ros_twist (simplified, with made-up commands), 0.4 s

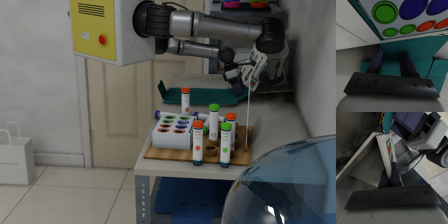R 619 -261 973, 61 75 -26, -61 65 45, 3. L 620 -152 892, 19 -33 -92, -88 -47 -2, 45. Base. Camera -1097 -1389 1528, 67 66 -34, 70 -71 0

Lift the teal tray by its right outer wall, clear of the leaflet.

right_twist: {linear: {x: 0.000, y: 0.000, z: 0.003}, angular: {x: 0.00, y: 0.00, z: 0.00}}
right_gripper: {position: 0.000}
left_twist: {linear: {x: -0.003, y: -0.005, z: -0.008}, angular: {x: 0.00, y: 0.00, z: 0.00}}
left_gripper: {position: 0.045}
cmd_vel: {linear: {x: 0.000, y: 0.000}, angular: {z: 0.000}}
